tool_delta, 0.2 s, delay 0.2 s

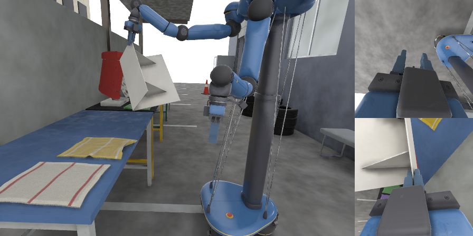R -300 -136 1274, -19 98 0, -77 -15 -62, 7. L 138 246 651, -7 99 -7, 21 9 97, 40. Base. Camera 1232, 1 26 97, 100 -3 0

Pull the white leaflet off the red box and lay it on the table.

R500500499500500500493 L500500500 B500500500
